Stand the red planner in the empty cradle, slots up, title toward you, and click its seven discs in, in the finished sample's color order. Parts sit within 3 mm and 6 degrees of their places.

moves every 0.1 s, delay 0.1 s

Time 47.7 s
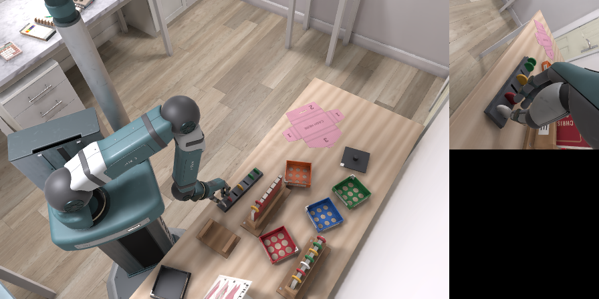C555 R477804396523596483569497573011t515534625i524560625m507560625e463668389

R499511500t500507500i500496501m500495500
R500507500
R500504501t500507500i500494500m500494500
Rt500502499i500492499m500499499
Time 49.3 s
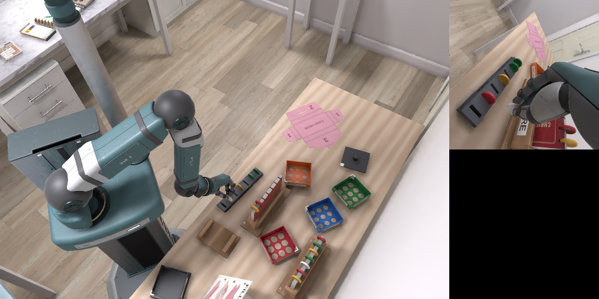C555 R486791395529593480566495575000t514540624i524555625m506555625e460654384

R543466488492496491500
R544469488492496491500
R541478488492496491500
R536488489493497492500
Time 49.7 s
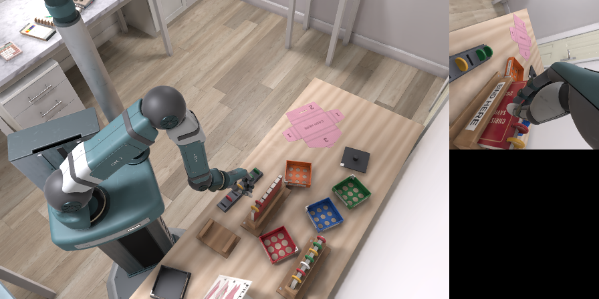C555 R504776391542586473561495579000t514540624i524555625m506555625e457643376

R522500493496498495500
R508508497
R500508499
hold
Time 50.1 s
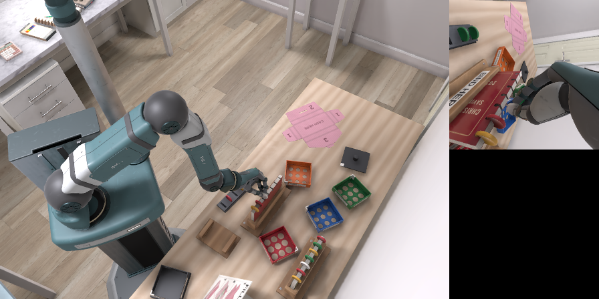C555 R514775388550581469558495581000t514540624i524555625m506555625e459645374

R500501500
hold
hold
R499501501
R499503502500500499500
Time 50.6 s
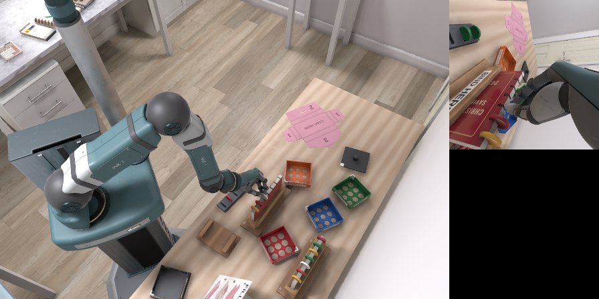C555 R514776388550581469558495581000t514540624i524555625m506555625e459646374

R499506501
R500508500
R500509500500500500500
R500509500
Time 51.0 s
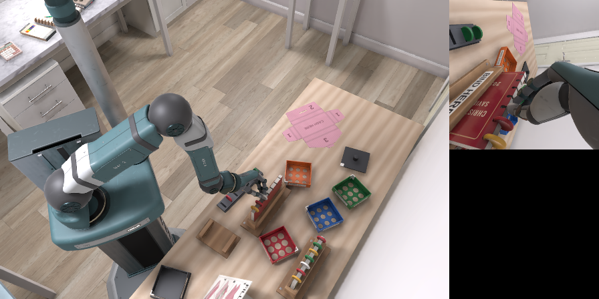C555 R514779388551581469558494581000t514540624i524555625m506555625e461649375

R501508500
R501508499
R501508499t505522491i498490496
R501508499
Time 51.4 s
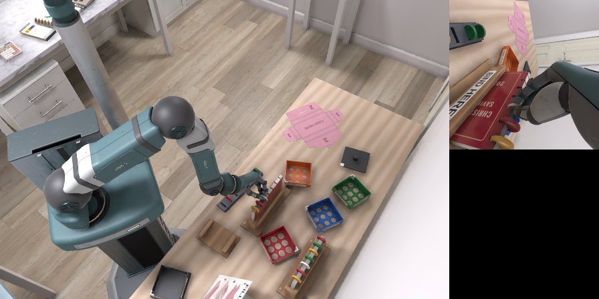C555 R515781388551580469558494581000t513540624i523555625m506555625e462651375

R501508500
hold
R499504501
R499500501
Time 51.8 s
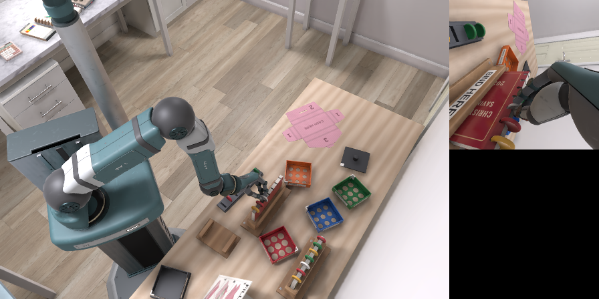C555 R515781388551580469558494581000t513540624i523555625m506555625e462651375

R499497501t504522491
R499495501
hold
hold
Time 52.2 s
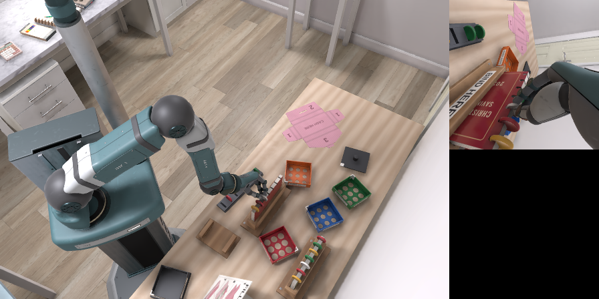C555 R514780388551581469558494581000t514540624i524555625m506555625e461649375

hold
hold
R500500500
R500501500t502517494i498492497m499492496
R499502500t500506498i499497499m500497499
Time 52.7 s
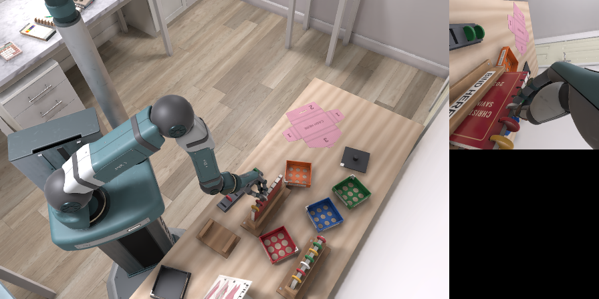C555 R514780388551581469558494581000t514540624i524555625m506556626e461649375

Rt500499500i500501500m500501500
Rt500497500i500503500m500503500
R500499500t500495500i500505500m500505500
R500495500
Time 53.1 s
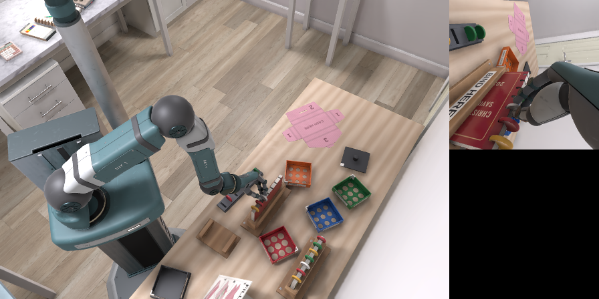C555 R514780388551581469558494581007t514537625i523558625m506559626e461649375

R500490501i500502500m500502500
R500487509502500502500t501498500
R500490520505501505500
R501503533508502508500
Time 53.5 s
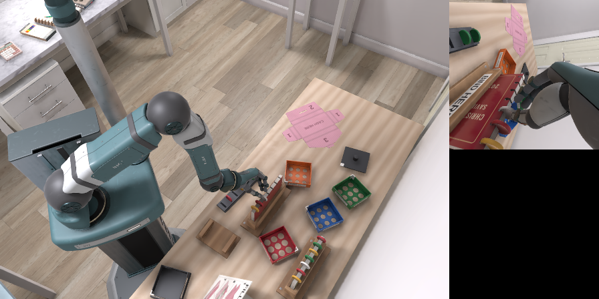C555 R514776392548583472559494581012t514533625i523560626m506561626e458645376

R501518542509502509500
R501528545509503510500
R501531545509503511500
R501531545509504511500
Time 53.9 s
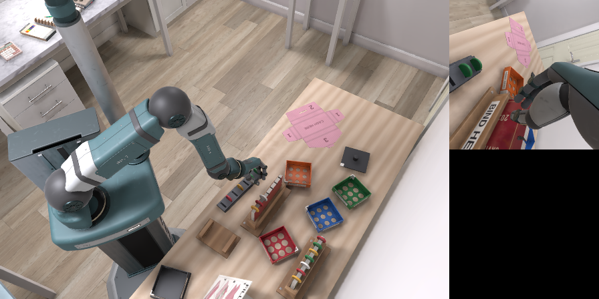C555 R514786410534592481563493577012t515533625i523560626m506561626e459653385

R500530545508504510500
R500527541507504509500
R500522535506504508500
R499516525504503505500
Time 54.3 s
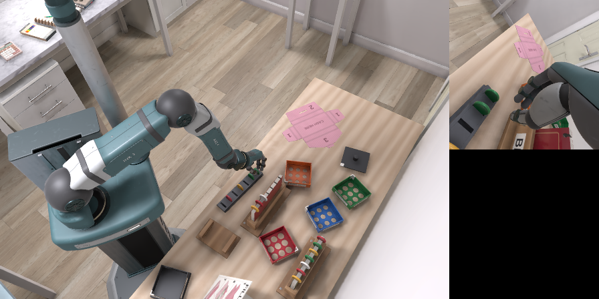C555 R513797425521597487568495573012t515533625i523560626m506561626e459662392

R499510516502501503500
R499504508
hold
hold
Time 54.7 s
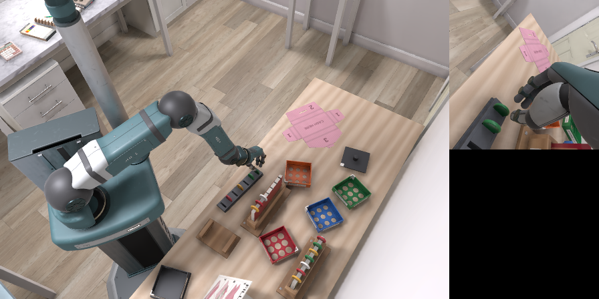C555 R513800431516598489569496572012t515533625i523560626m506561626e459667396

hold
R500503501
R500508502
R499513502
R498516503500500501500
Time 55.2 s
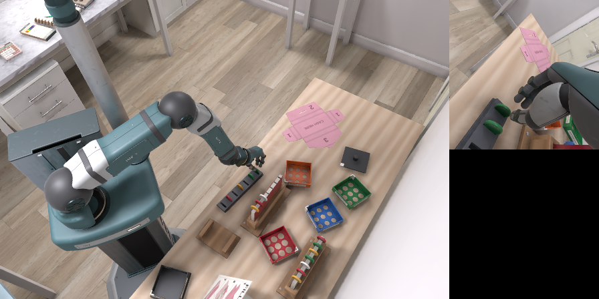C555 R513802431517598489569496572012t515533625i523560626m506561626e459669396

R498515502
R499511501500499500500t500506500i500495500m500494500
R499507500
R499504500t500506500i500494500m500494500
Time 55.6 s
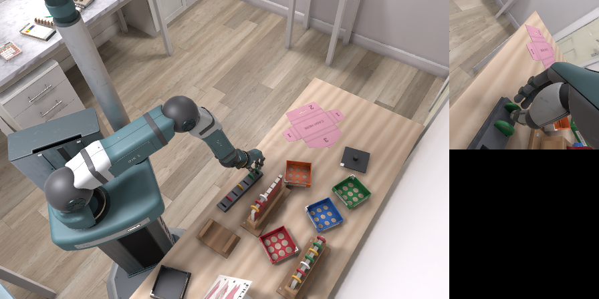C555 R512808432516598489569497572010t515534625i524559626m506559626e460674397

R500502500500500500500t500506500i500494500m500494500
R500501500t501506498i500497499m500497498
Rt502514494i499495497m500495496
Rt503521490i498492495m499492494
